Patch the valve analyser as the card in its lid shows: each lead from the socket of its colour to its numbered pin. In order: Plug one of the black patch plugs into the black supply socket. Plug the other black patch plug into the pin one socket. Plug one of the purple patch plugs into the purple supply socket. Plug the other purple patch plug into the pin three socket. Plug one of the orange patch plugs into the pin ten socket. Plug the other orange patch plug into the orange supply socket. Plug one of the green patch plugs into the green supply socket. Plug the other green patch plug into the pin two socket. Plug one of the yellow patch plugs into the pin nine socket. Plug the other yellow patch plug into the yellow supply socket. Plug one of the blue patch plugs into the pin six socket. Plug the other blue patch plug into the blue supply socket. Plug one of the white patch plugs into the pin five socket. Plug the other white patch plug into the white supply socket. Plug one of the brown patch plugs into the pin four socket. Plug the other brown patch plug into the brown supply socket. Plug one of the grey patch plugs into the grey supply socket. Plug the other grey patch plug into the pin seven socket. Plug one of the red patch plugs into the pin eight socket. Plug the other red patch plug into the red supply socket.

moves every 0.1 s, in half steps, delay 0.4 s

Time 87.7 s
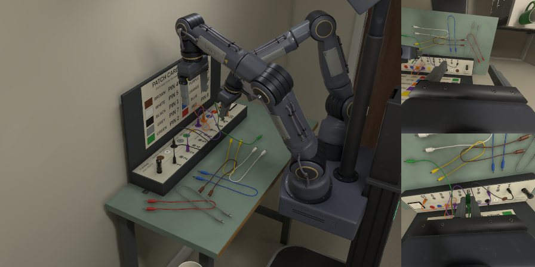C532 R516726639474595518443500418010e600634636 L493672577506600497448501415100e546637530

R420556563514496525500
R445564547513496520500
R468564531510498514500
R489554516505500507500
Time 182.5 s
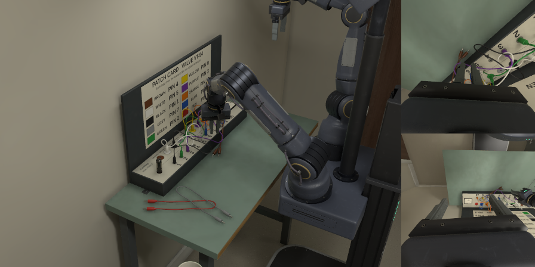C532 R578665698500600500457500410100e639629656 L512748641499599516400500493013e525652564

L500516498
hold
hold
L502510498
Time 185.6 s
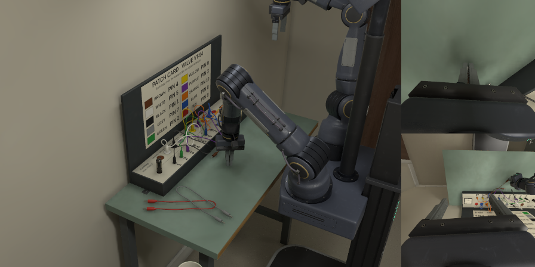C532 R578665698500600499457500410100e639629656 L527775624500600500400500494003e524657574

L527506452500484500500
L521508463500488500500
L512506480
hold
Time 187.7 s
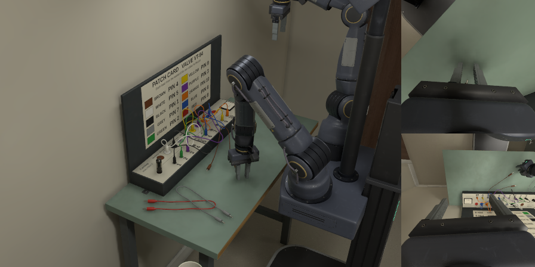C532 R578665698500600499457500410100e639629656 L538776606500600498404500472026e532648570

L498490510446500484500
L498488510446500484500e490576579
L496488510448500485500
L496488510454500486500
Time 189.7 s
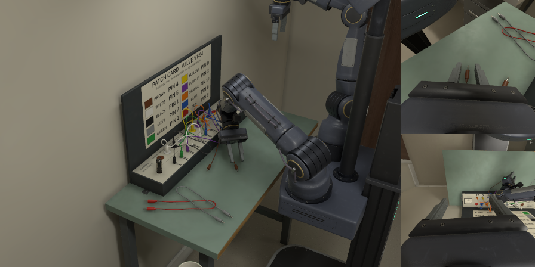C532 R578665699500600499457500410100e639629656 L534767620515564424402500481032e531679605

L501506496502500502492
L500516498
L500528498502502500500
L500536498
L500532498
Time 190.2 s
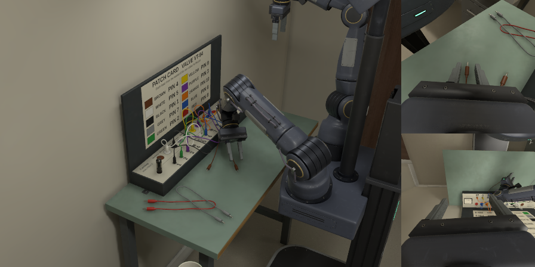C532 R578665699500600499457500410100e639629656 L533767622513564424401500483032e532680606

L502524498500502500500
L502512498
L500506498500500500476
hold
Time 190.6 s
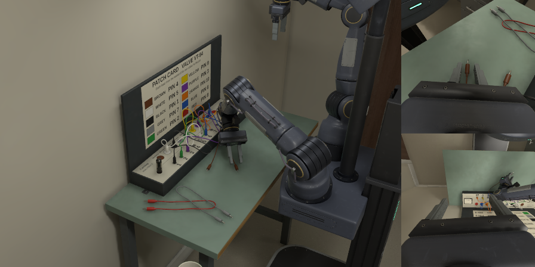C532 R578665699500600499457500410100e639629656 L533772622512565425401500484023e531683607

hold
hold
L501498496502500500500
L501484496504500501500
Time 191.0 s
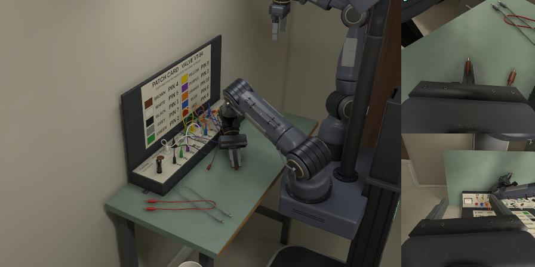C532 R578665699500600499457500410100e639629656 L534776622512564424401500485012e532686608

L500462498508498501500
L504430503516496503500
L509404508524494504500
L518392515532490506500
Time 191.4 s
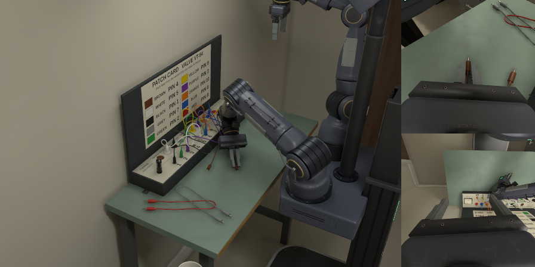C532 R578665699500600499457500410100e639629656 L533775622512565425401500484011e531686608

L526388525535488508500e513402427
L529390530539488509500
L529390530539488509500
L527390529539488509500
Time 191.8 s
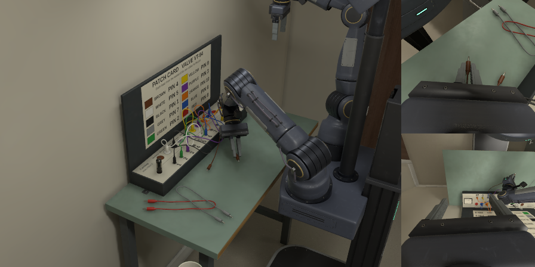C532 R578665699500600499457500410100e639629656 L534761623512574434402500481011e532673601

L527388531541488511500
L525390529538488513500
L524390525538488513500
L521396520534488512500
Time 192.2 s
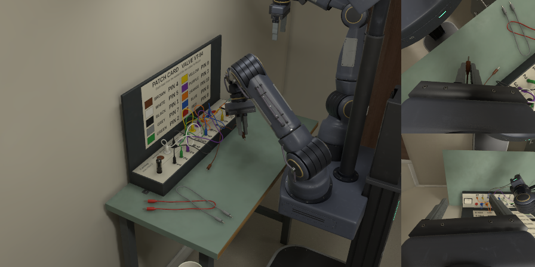C532 R578665699500600499457500410100e639629656 L540738630512590458404499472011e536653586

L514410515530490511500
L512416514529492511500
L512416514529492511500
L510418510527490511500
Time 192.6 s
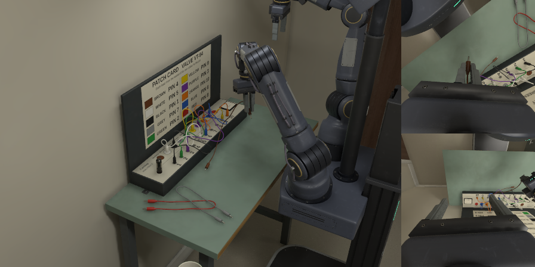C532 R578665699500600499457500410100e639629656 L545716636505599485407500464011e544640570

L510416510526490513500
L509418508526492513500
L509414508526492515500
L507416507526492515500
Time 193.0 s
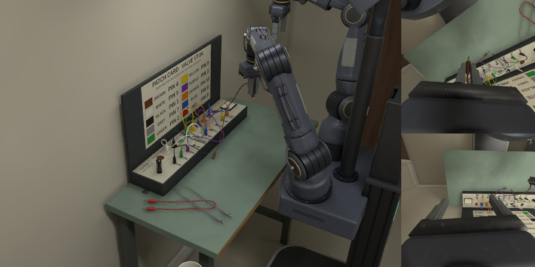C532 R578665698500600499457500410100e639629656 L547698639498600505409500458011e551634559

L507414507526492515500
L507414507526492515500
L507414505526490515500
L507414505526490515500
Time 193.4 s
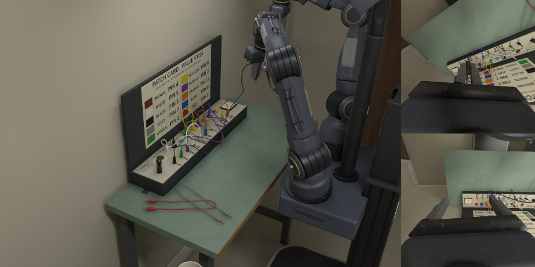C532 R578665698500600499457500410100e639629656 L549681641488597523412500453011e556631550

L507418505524492514500
L507430505520494514500
L506446503514496511500
L502470500507498505500
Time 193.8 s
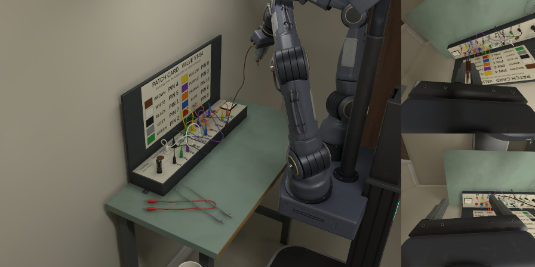C532 R578665698500600499457500410100e639629656 L550664643476589538415500447011e561629545

hold
hold
hold
hold
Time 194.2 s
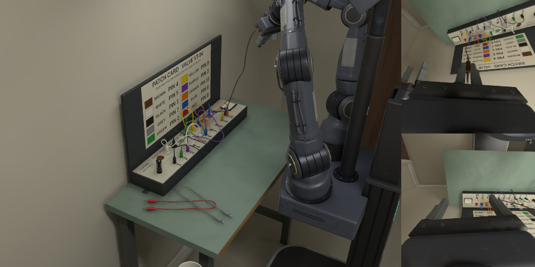C532 R578665698500600499457500410100e639629656 L551651644467582548417500444011e563629542

hold
L505500497
hold
hold
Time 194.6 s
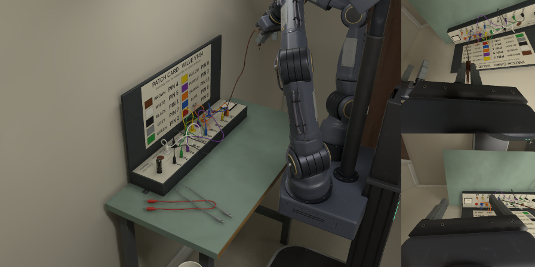C532 R578665698500600499457500410100e639629656 L551651644467581548417500444011e563629542

hold
hold
hold
L492498509502500500500
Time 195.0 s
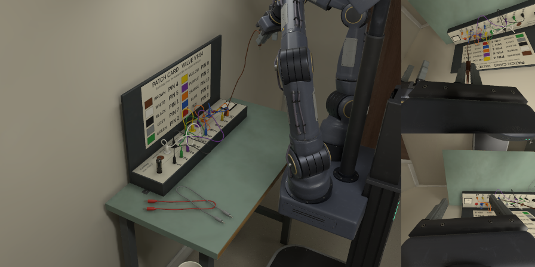C532 R578665698500600499457500410100e639629656 L551651644467581548417500444011e563629542

L480498521504500503500
L467498535506498503500
L460496542507500505500
L458494545507500505500
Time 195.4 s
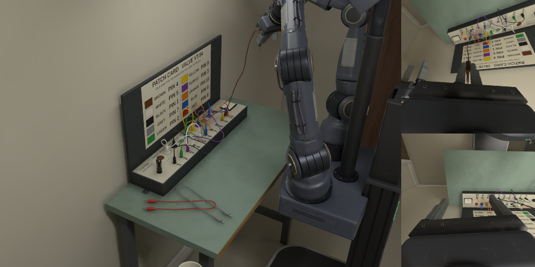C532 R578665698500600499457500410100e639629656 L551651644467581548417500444011e563629542

L456496545507500505500
L455496547507500505500
L455494547509500506500
L458486545509500506500
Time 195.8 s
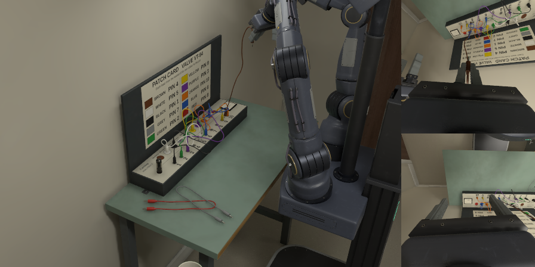C532 R578665699500600499457500410100e639629656 L544651652465579551417500444011e562629547

L460476542509500506500
L470460529509500506500
L483444517509500506500
L493432507511500506500
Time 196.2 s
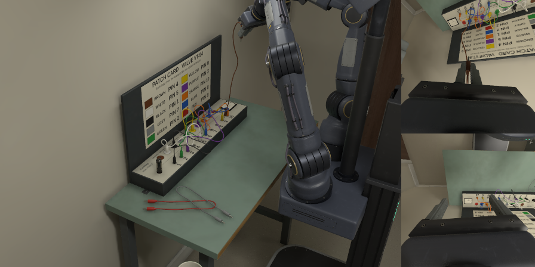C532 R578665699500600499457500410100e639629656 L535650662462575555418500443011e559630555

L498432502509500506500
L498430498509500506500
L498432498507500505500
L498444500507500505500
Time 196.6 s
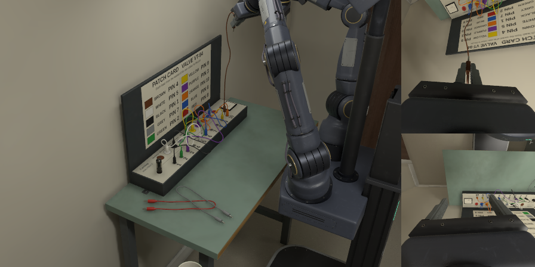C532 R578665699500600499457500410100e639629656 L529641668460570559417500444011e558632562

L498456500505500505500
L500478498
L501490496
hold
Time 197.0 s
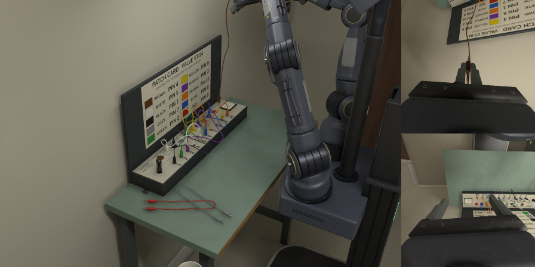C532 R578665698500600499457500410100e639629656 L528627669458565563417500444011e559632566

hold
hold
hold
hold
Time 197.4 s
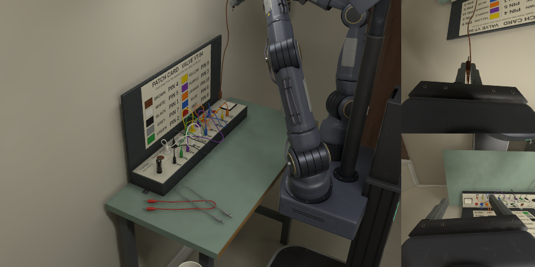C532 R578665699500600499457500410100e639629656 L528623669456563564417500444011e560632569

hold
hold
hold
hold
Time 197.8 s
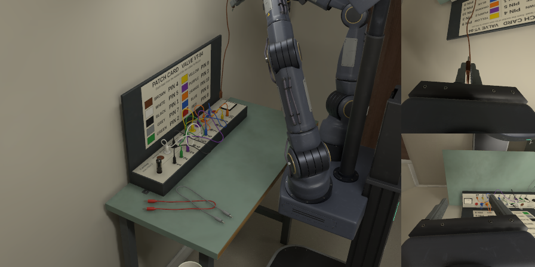C532 R578665699500600499457500410100e639629656 L528623669456563564417500444011e560632569

hold
L511500484
L524500468
L543502441e502484429
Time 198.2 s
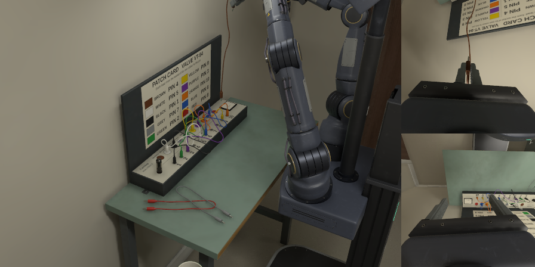C532 R578665699500600499457500410100e639629656 L528623669456563564417500444011e560632569

L559506419
L568512404
L568522404498500498500
L559546419496498497500
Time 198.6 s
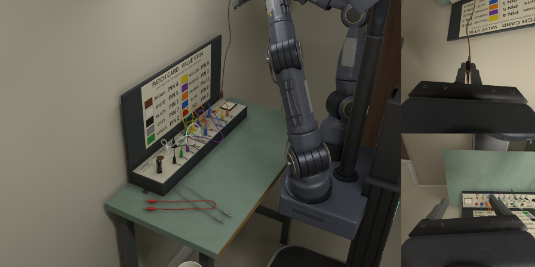C532 R578665699500600499457500410100e639629656 L531624665456563564417500444011e561631565

L550572434494498497500
L535596451
L522608467496498497500
L514614478497498495500
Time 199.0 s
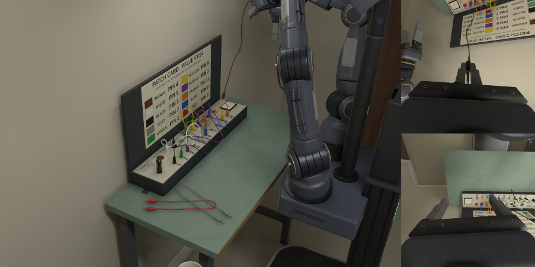C532 R578665698500600499457500410100e639629656 L544627647456563564418500443011e563629544

L513616484
L507618485496500497500
L497616485494498497500
L482614489494498497500
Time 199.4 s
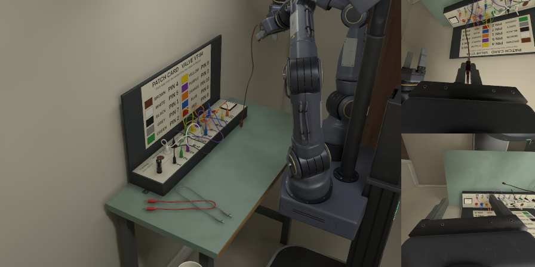C532 R578665698500600499457500410100e639629656 L550647639456565562419500442011e567630529

L467608494496498497500
L452602498496498497500
L437594501496498497500
L424584505496500497500
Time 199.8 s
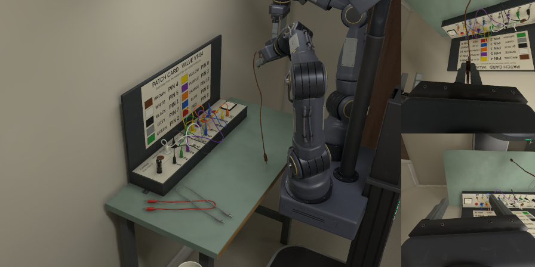C532 R578665698500600499457500410100e639629656 L550671636457568559419500441011e568631523

L413576507496500497500
L407570508
L407564510498498500500
L407562510498498500500
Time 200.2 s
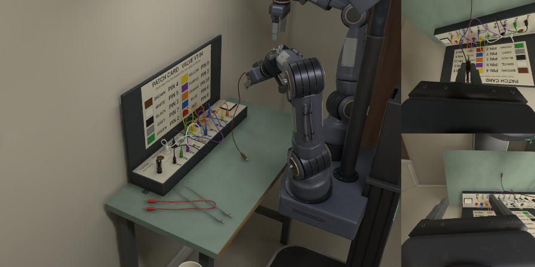C532 R578665698500600499457500410100e639629656 L539692636458570557420500440011e567630526

L405564510498498498500
L405564510498498498500
L405564510496498499500
L411568511496498499500
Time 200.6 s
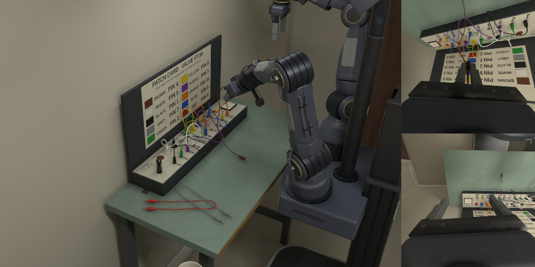C532 R578665698500600500457500410100e639629656 L520707638459572555420500440011e561630535

L421576509
L446590505498498498500
L473602503498498498500
L493594503498498498500
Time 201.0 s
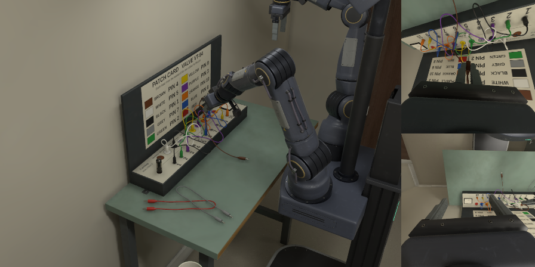C532 R578665698500600500457500410100e639629656 L501720641459574553421500439011e550633547

L502572500498498500500
L502556498
L498546498
L497536495
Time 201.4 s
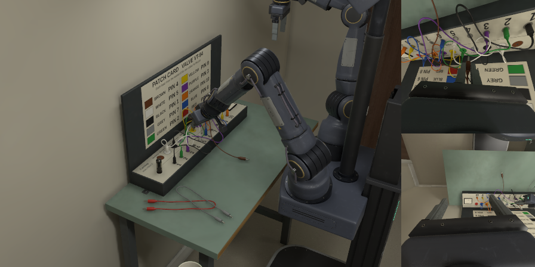C532 R577665698500600500457500410100e639629656 L491740642460576552422501438011e542639562

L499520496
hold
hold
hold
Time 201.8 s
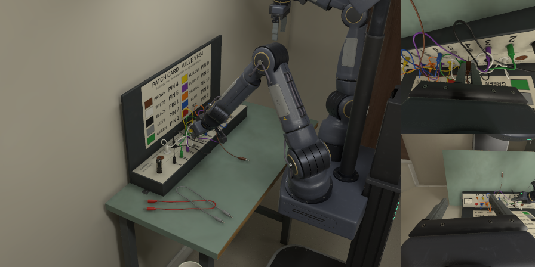C532 R578665699500600499457500410100e639629656 L491751642460576551422501437011e553642586

hold
L500508498
L498516498498500502500
L498522498
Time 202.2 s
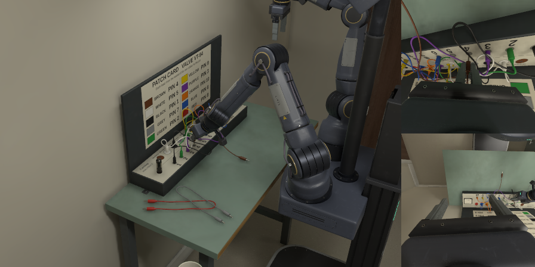C532 R578665698500600499457500410100e639629656 L491753642460576551422500437011e554644589

L500524498
L503528496
L503530496
L503530494
L501536494
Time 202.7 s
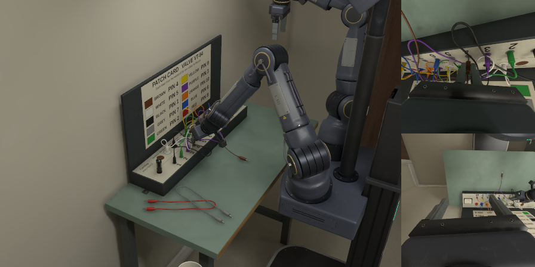C532 R578665699500600499457500410100e639629656 L491756642459576550422499437011e554646593

L501528494
L501524494
L501512496
L501500496
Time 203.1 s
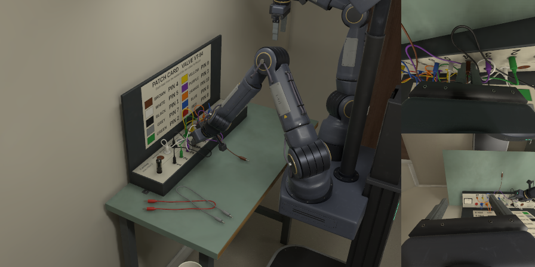C532 R578665698500600499457500410100e639629656 L491759642458575551422499437010e556650598

L501498496
L501496496
hold
hold
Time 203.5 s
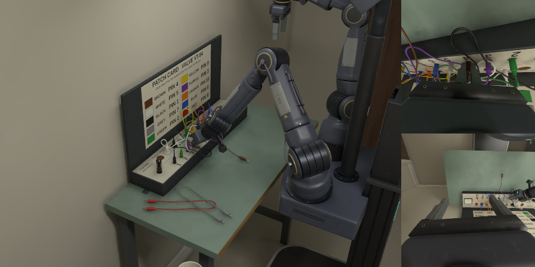C532 R578665698500600499457500410100e639629656 L491760642458575552422500438010e556650599

L501496496500498500514
hold
hold
hold
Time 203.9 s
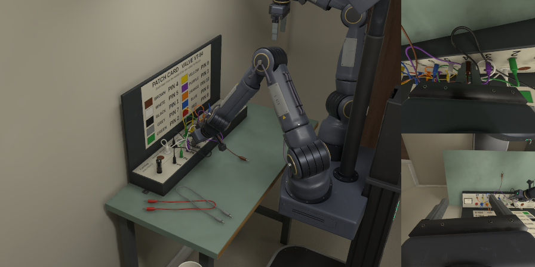C532 R578665699500600499457500410100e639629656 L491760642459576550422500438010e554649596

hold
hold
L505494495e503496496
L511480486e505482481
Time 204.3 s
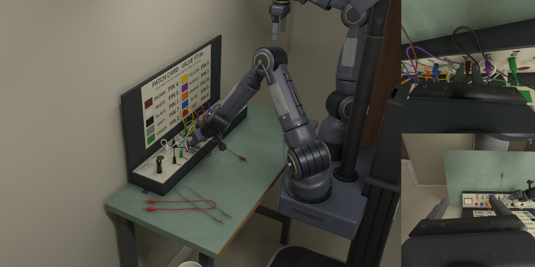C532 R578665699500600499457500410100e639629656 L491759642459576550422500437023e554649596

L521460473498500498508e508462453
L529440462
L531444465497498495500
L523458476495498495500
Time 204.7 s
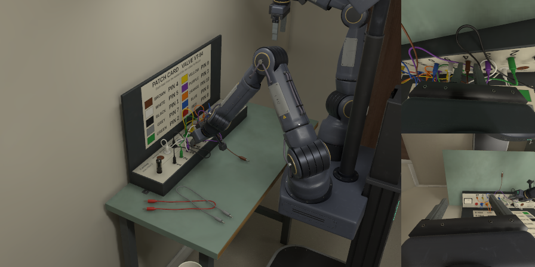C532 R578665699500600499457500410100e639629656 L491758642459576550422500437024e555648596

L510474488493498495500
L506476491494498497500e426500392
L504470490496496497500e440504404
L508470489496498497500e467502433
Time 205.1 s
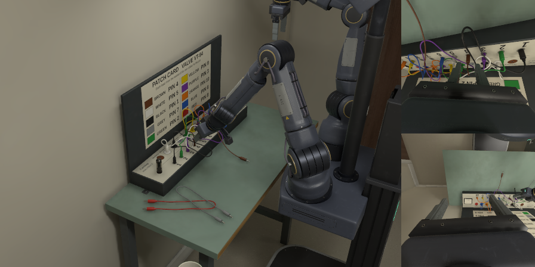C532 R578665698500600499457500410100e639629656 L497748635461578548423500436032e556639582

L510472492495498495500e485500457
L511472494493498493500e493498468
L518452491482492485500
L531430483470486472500
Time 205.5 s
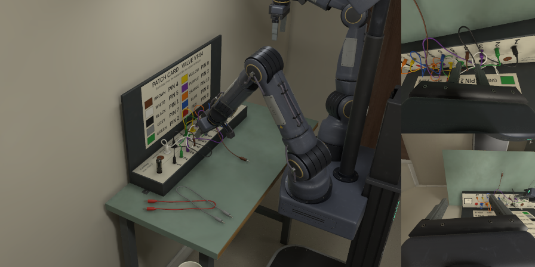C532 R577665698500600499457500410100e639629656 L497743633461581544424500435032e545637562

L567442475462484461500
L602474471459482454500
L625502473458480452500
L632512478460480452500
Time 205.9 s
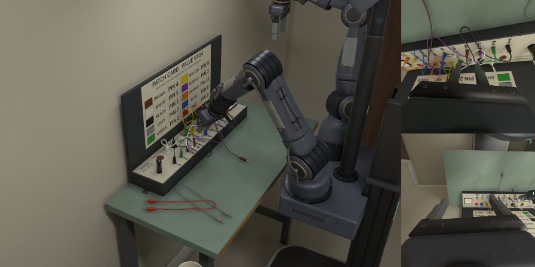C532 R578665698500600499457500410100e639629656 L500735632466587535427499432032e542637553

L627516494462480453500
L620522509464480451500
L587548523466480449500
L547578531468480452500
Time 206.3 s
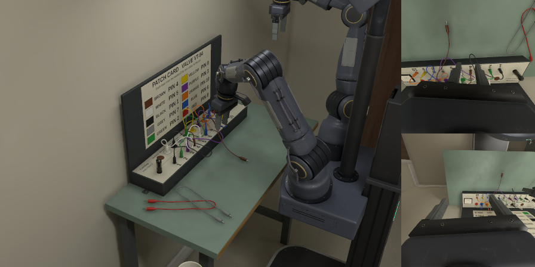C532 R578665698500600499457500410100e639629656 L520730626493600506436500423032e542637554

L516600533472480452500
L504608535476482453500e423628590
L499602528481484460500e435628570
L500590520485488467500
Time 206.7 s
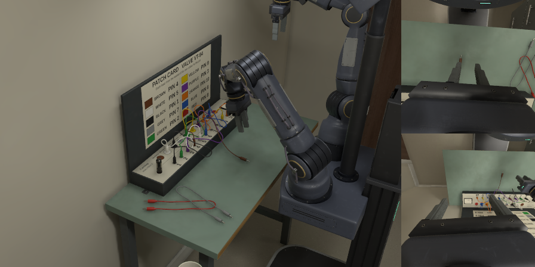C532 R578665698500600500457500410100e639629656 L541737629528595483448500415032e537643568

L503572509490490476500
L500552502495494485500
L500530498497496493500
L500512498
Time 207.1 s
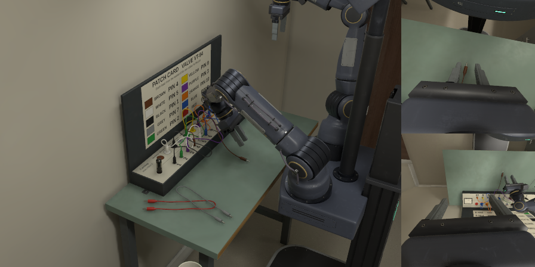C532 R577665699500600499457500410100e639629656 L541757636557578474458500409032e523666586

hold
hold
hold
hold
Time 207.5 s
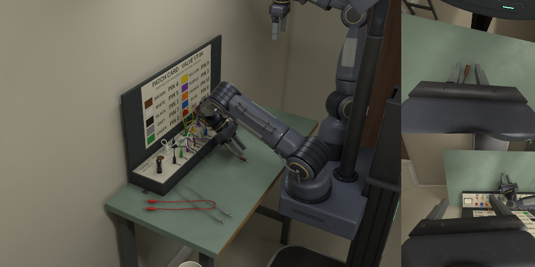C532 R578665699500600499457500410100e639630656 L542767637566570473462500408032e519680591

hold
L500498500
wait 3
L503504496500508500492
L503510496500516500500
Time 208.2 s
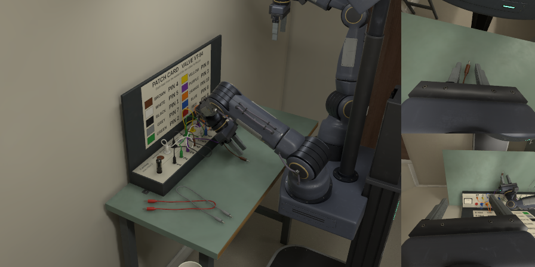C532 R578665699500600499457500410100e639630656 L541767637565571473462500408032e519680591

L505520497500526500500
L503530496500532500500
L505534497500524500500
L503532496
L500520498
